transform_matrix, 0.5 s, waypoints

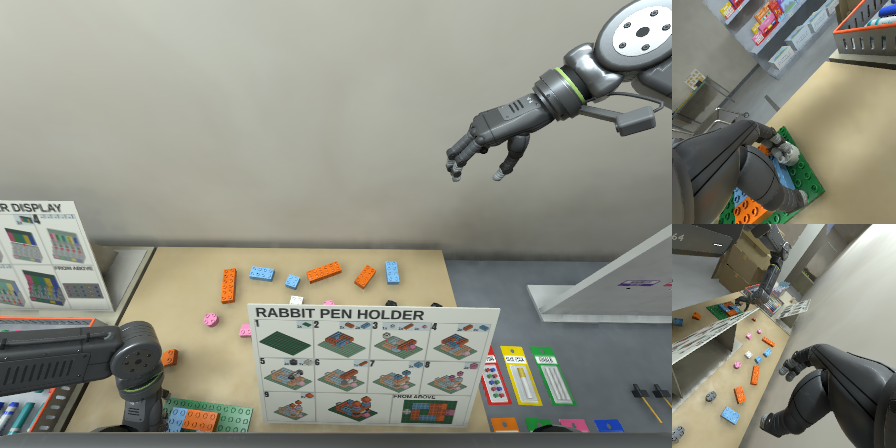R 450 -221 422, 0 1 -100, 7 100 1, 51, tips 13 7 105, 20 71 105, 6 71 105, -8 34 56, -18 33 50. L 163 355 40, 8 -1 -100, 99 -11 8, 50, tips 12 -7 104, 20 -70 105, 5 -70 104, -8 -33 55, -18 -33 50. Base. Head 0 52. Camera 127 -2 703, 62 0 -78, 0 -100 0
right matrix: -0.998 0.068 -0.001 0.450 0.068 0.998 0.007 -0.221 0.001 0.007 -1.000 0.422; gripper: 0.051; thumb: 0.013 0.007 0.105; index: 0.020 0.071 0.105; middle: 0.006 0.071 0.105; ring: -0.008 0.034 0.056; little: -0.018 0.033 0.050
left matrix: 0.111 0.991 0.078 0.163 0.994 -0.111 -0.007 0.355 0.002 0.078 -0.997 0.040; gripper: 0.050; thumb: 0.012 -0.007 0.104; index: 0.020 -0.070 0.105; middle: 0.005 -0.070 0.104; ring: -0.008 -0.033 0.055; little: -0.018 -0.033 0.050
base: 0.000 0.000 0.000
head: 0.000 0.900

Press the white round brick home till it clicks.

right matrix: -0.998 0.068 -0.002 0.450 0.068 0.998 0.008 -0.220 0.002 0.007 -1.000 0.422; thumb: 0.013 0.008 0.105; ring: -0.008 0.034 0.055
left matrix: 0.110 0.990 0.090 0.164 0.994 -0.110 -0.010 0.355 0.000 0.090 -0.996 0.032; gripper: 0.054; thumb: 0.012 -0.008 0.104; index: 0.019 -0.073 0.105; middle: 0.005 -0.074 0.106
head: 0.003 0.903
